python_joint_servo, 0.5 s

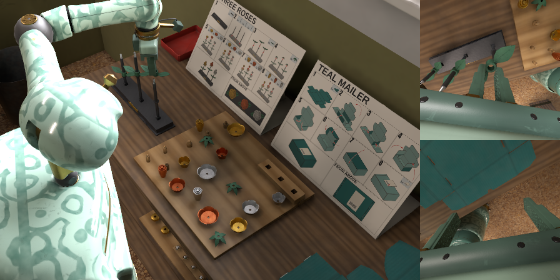R joints 94 57 -77 91 131 -124 77, 521 -355 226, 0 0 -100, 0 -100 0, 110. L joints 76 102 -66 101 130 -110 21, 334 583 218, 1 0 -100, -25 -97 -1, 16. Torso joints 296. Base. Camera 161 -558 1127, 20 65 -73, 95 -30 -1
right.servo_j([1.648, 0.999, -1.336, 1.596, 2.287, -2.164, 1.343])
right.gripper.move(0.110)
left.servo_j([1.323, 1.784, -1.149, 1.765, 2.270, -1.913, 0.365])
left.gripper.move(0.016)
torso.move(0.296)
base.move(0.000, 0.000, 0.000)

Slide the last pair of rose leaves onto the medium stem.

left.servo_j([1.369, 1.808, -1.222, 1.806, 2.255, -1.879, 0.352])
left.gripper.move(0.000)
